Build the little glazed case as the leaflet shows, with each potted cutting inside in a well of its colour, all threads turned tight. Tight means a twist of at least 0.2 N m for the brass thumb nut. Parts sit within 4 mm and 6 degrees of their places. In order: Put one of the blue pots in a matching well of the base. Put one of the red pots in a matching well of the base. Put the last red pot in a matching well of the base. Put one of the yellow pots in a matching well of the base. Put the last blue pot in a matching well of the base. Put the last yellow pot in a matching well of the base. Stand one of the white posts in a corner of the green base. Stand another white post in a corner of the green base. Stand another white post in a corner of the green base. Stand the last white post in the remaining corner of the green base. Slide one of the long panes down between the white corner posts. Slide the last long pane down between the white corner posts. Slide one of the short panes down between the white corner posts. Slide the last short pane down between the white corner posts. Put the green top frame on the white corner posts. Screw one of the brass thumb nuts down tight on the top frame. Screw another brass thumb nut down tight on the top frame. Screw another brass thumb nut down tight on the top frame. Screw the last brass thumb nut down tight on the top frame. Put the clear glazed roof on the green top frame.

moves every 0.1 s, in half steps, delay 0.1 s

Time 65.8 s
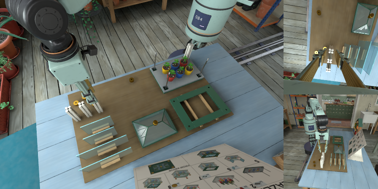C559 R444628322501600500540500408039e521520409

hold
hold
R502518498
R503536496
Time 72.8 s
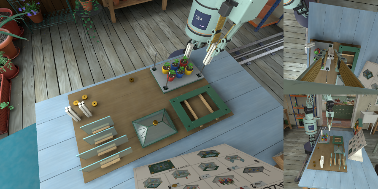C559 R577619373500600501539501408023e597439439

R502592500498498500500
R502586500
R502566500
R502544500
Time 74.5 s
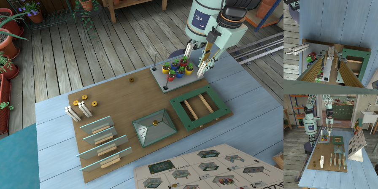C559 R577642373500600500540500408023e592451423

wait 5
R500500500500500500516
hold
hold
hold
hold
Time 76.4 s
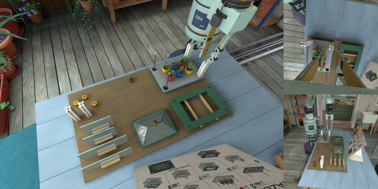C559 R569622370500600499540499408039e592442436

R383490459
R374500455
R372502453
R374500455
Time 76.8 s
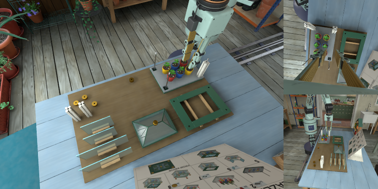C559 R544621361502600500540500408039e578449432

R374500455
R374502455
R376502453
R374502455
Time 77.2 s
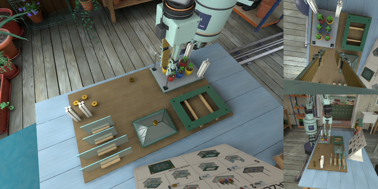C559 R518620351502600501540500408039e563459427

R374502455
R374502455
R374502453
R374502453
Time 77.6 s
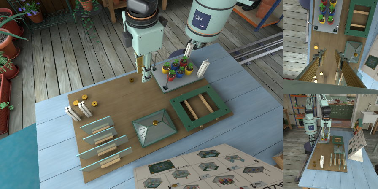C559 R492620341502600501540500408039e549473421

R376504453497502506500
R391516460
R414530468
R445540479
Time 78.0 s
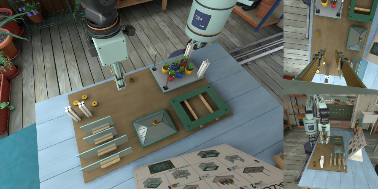C559 R469622333502600501539500408039e536490416

R473542490
R492526497
R498512498
hold
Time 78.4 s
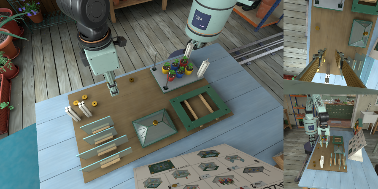C559 R466628332501600500539500408039e533494414

hold
hold
hold
B503499500
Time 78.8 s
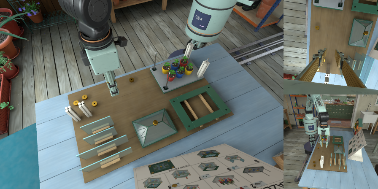C559 R466628331500600500539500408039e534493415

B513494500
B527487500
B540481500
B549477499
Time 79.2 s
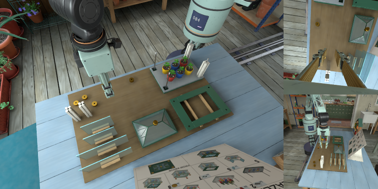C559 R456628327499600499539500408039e524493410

B551475499
B548477499
B540481500
B528487500
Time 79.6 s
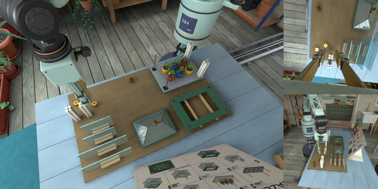C559 R435628319500600500539500408039e503493402

B512494500
hold
hold
hold
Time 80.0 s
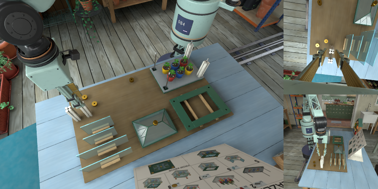C559 R432628318500600500539500408039e500494400

hold
hold
hold
R501518496
R501538494
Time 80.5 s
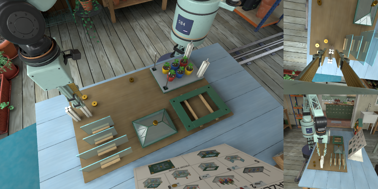C559 R432628318500600500539500408039e500494400

R499556494
R498556498
R500550500
R500538500
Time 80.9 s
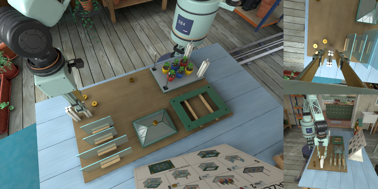C559 R432639317500600500539500408039e498500397

R500526500
R500520500
R500514502
R500504500
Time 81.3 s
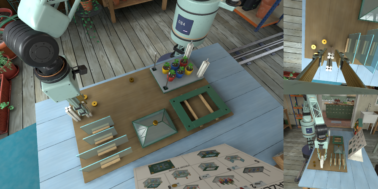C559 R432645317500600500539500408039e497502396

hold
R500498500500500500478
hold
hold
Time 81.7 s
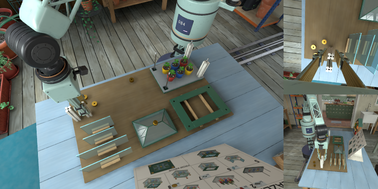C559 R432645317500600500539500408032e497502396

hold
hold
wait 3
R500476500
R502448500
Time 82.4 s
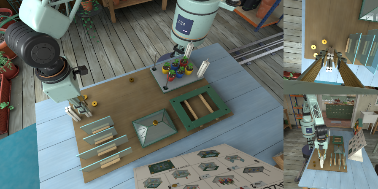C559 R432645317500600500539500408023e498501397

R507408505
R513388510
R523374520
R534376528
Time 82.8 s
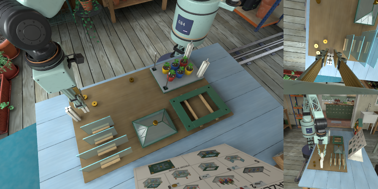C559 R433625318499600499539499408023e503487403

R550384541
R564394553
R579412564
R588430571
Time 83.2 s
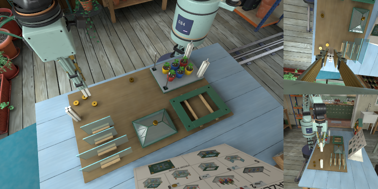C559 R445602327498600498539499408023e515466415

R597448579
R602462584
R606478584
R607488587
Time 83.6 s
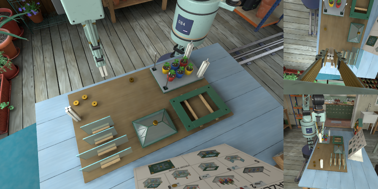C559 R464592344498600498539499408023e530447429

R607494587
R605496586
R605500586
R605502588
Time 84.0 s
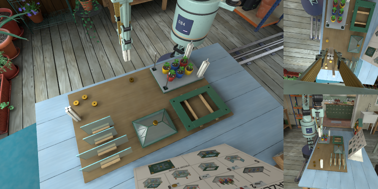C559 R486590362498600498539499408023e544434443

R605506586
R602510582
R586520569
R564528553
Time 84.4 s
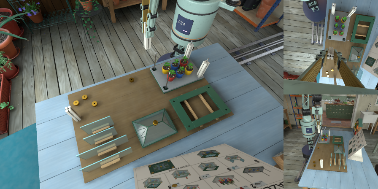C559 R508592379498600498539499408023e556426455

R536536530
R516538513
R504538503
R500534500
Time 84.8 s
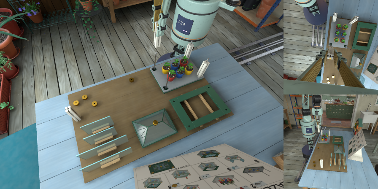C559 R514599385500600500539500408023e555428452

R500520500
hold
hold
hold
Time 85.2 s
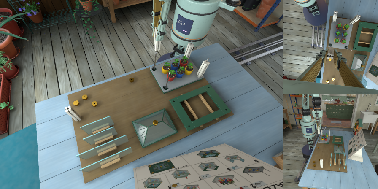C559 R514603385500600500539500408023e554428451

hold
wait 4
R498508500
R498516500
R498520500
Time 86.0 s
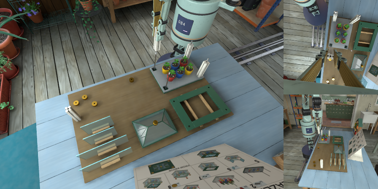C559 R514604385500600500539500408023e553429450

R500518500
R500522500
R500530500
R500550500
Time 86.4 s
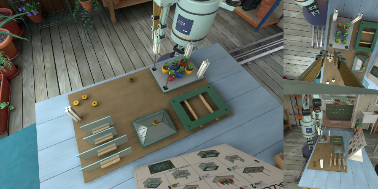C559 R514608385500600500539500408023e551431446

R500570500
R500586498
R500590500
R500586500
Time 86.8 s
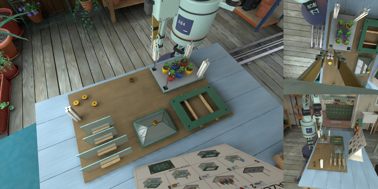C559 R514624385500600501539500408023e544439434

R500576500
R500556500
R500536500
R500524500
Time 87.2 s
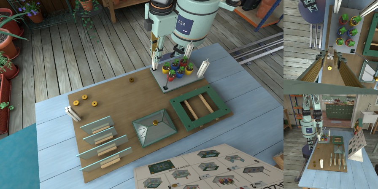C559 R514638385500600500539500408023e539446425

R500520500
hold
R500502500
R500500500
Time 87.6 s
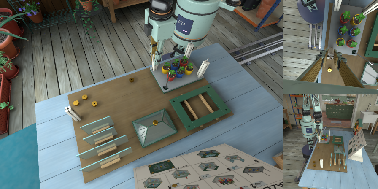C559 R514642385500600500539500408023e538448423

hold
R500500500500500500516
hold
hold
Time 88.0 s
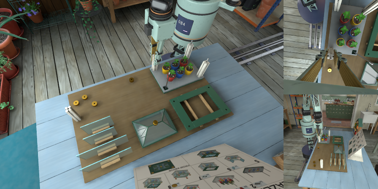C559 R514642385500600500539500408034e537448423

hold
R500496500
R500476500
R498450500
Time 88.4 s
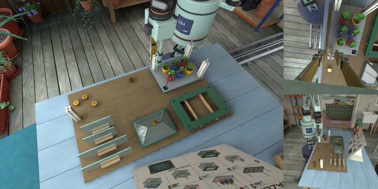C559 R514640384500600500539500408039e538447424

R492418497
R482398487
R464396472
R442412456
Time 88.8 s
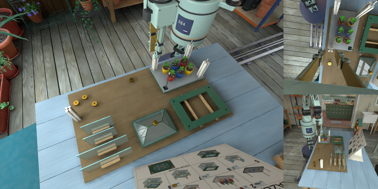C559 R510620382499600499539499408039e545437437

R419442440
R402468429
R396490420
R394502420
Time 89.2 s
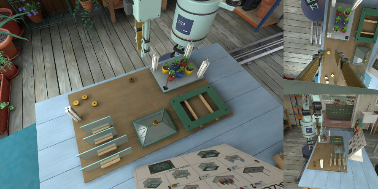C559 R492612368501600500539500408039e537441434

R394506420
R392506419
R392506419
R392506419
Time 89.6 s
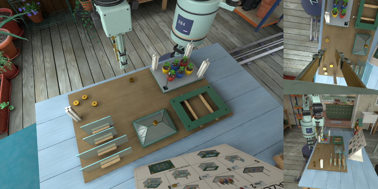C559 R470612351502600501539500408039e524454423

R392508419
R392508419
R394508420
R394508420
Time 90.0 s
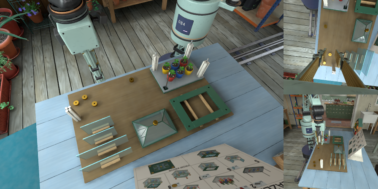C559 R448613334502600502539501408039e512470413

R392510419
R394516420
R403524427
R417534436
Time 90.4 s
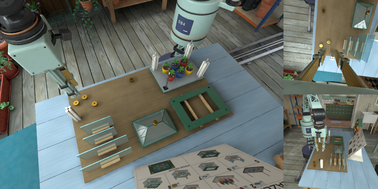C559 R427615318502600502539501408039e498493402

R442548456
R468556474
R486554490
R494544497
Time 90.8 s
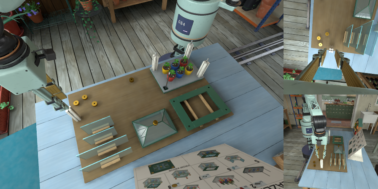C559 R419624311501600501539500408039e492508397

R498526500
R500508500
hold
hold
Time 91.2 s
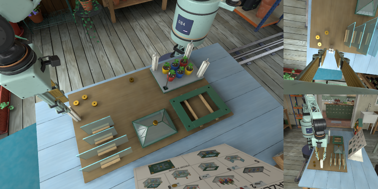C559 R419628311500600500539500408039e493508397

R502518498
R504538499
R502556498
R500558500
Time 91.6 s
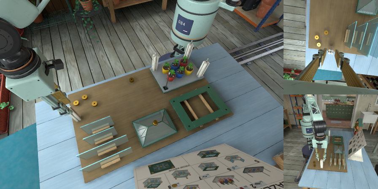C559 R419634311500600500539500408039e492511396

R500550500
R500538500
R500524500
R500520500
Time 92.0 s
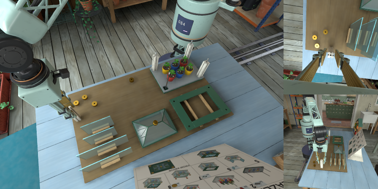C559 R419643311500600500539500408039e491515394

R500514500
hold
hold
R500498500500500500478
hold
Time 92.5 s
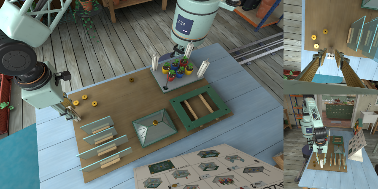C559 R419645311500600500539500408039e491515394

R500500500
hold
hold
hold
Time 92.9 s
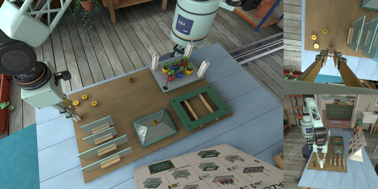C559 R419644311500600500539500408023e491515394

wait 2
R500478500
R502450500
R508412503
R513390506
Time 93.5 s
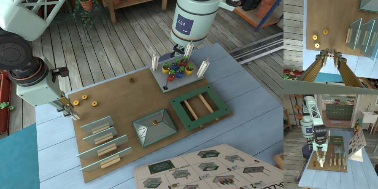C559 R420635311499600499539499408023e493509396

R527378510
R540378515
R556386519
R573394526
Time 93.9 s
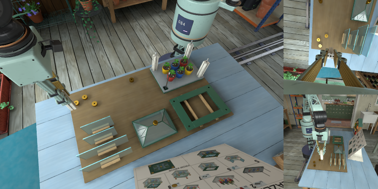C559 R427610314499600499539499408023e501491402

R590410533
R603424537
R613444541
R620460544
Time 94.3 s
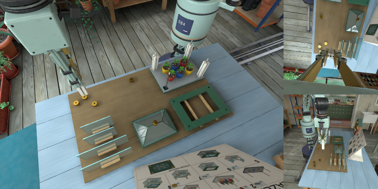C559 R448594322498600498539499408023e516468412

R622476544
R624484545
R624492545
R626494547
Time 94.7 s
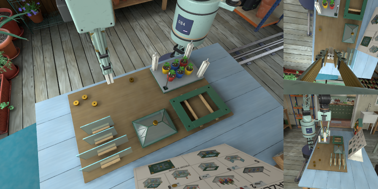C559 R473590332498600498539499408023e532452421

R626496547
R626496545
R624498545
R624502545
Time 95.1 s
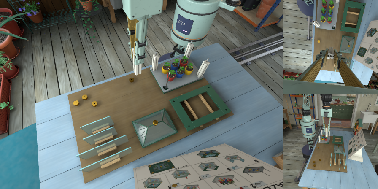C559 R499590341498600498539499408023e547440430

R624508545
R618514544
R597520536
R571528526
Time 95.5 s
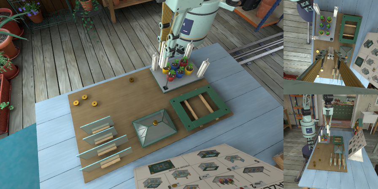C559 R523592350498600499539500408023e560434437

R540534513
R515538505
R504538501
R500534500
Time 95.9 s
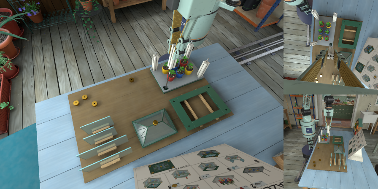C559 R528600352500600500539500408023e560435433

R500518500
R500506500
hold
hold
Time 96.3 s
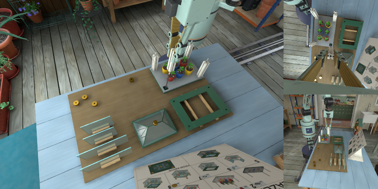C559 R528602352500600500539500408023e559436432

hold
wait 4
R500508500
R500516500
R500520500
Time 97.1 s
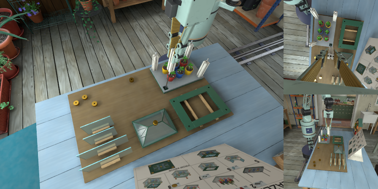C559 R528604352500600500539500408023e559437431

R500518500
R500520500
R500526500
R500542502
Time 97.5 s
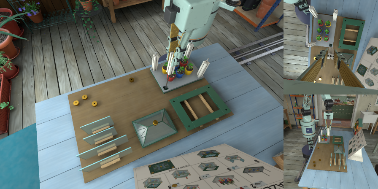C559 R528608352500600500539500408023e558438428

R500562500
R500582500
R500590500
R500592500
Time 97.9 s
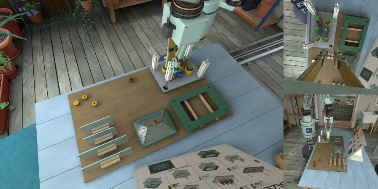C559 R528624352500600501539500408023e554446418

R500586500
R500564500
R500544500
R500528500
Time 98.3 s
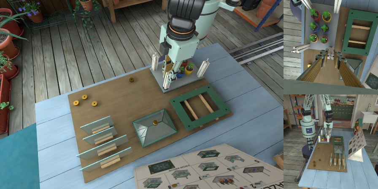C559 R528639352500600500539500408023e550453409

R500522500
R500512500
hold
hold
